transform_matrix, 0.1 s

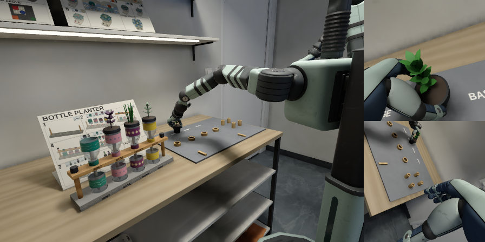R 389 -236 1133, 1 0 -100, 64 76 1, 81, tips 13 -10 103, 18 89 104, 3 90 105, -11 90 102. L 654 423 856, 31 -33 -89, -72 -70 0, 54, tips 13 -7 104, 20 -73 105, 5 -74 105, -8 -34 55. Base. Camera -463 679 1218, 93 -24 -28, -27 -96 -5
right matrix: -0.764 0.645 0.007 0.389 0.645 0.764 0.001 -0.236 -0.005 0.006 -1.000 1.133; gripper: 0.081; thumb: 0.013 -0.010 0.103; index: 0.018 0.089 0.104; middle: 0.003 0.090 0.105; ring: -0.011 0.090 0.102
left matrix: 0.622 -0.718 0.312 0.654 -0.640 -0.696 -0.326 0.423 0.451 0.003 -0.892 0.856; gripper: 0.054; thumb: 0.013 -0.007 0.104; index: 0.020 -0.073 0.105; middle: 0.005 -0.074 0.105; ring: -0.008 -0.034 0.055
base: 0.000 0.000 0.000

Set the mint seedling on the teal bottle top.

right matrix: -0.764 0.645 0.007 0.389 0.645 0.764 0.000 -0.236 -0.005 0.005 -1.000 1.133
left matrix: 0.621 -0.719 0.312 0.654 -0.641 -0.695 -0.326 0.423 0.451 0.003 -0.892 0.856; gripper: 0.038; thumb: 0.013 -0.018 0.103; index: 0.020 -0.069 0.105; middle: 0.005 -0.068 0.104; ring: -0.008 -0.034 0.052
